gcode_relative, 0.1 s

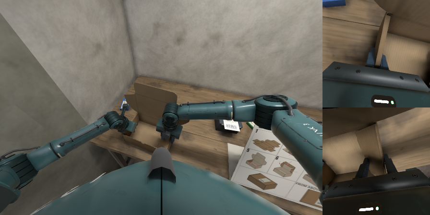R 406 -32 60, -1 3 -100, -39 -92 -3, 42. L 500 166 28, 42 -17 -89, -38 -93 -1, 9. Base. Head 0 48. Camera 107 0 631, 67 0 -74, 0 -100 0

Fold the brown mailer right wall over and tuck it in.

T1 G91 G1 X-1.3 Y-2.8 Z-1.2 A0.0 B0.0 C0.0 S35.0
T2 G91 G1 X0.0 Y0.0 Z0.0 A0.0 B0.0 C0.0 S6.9
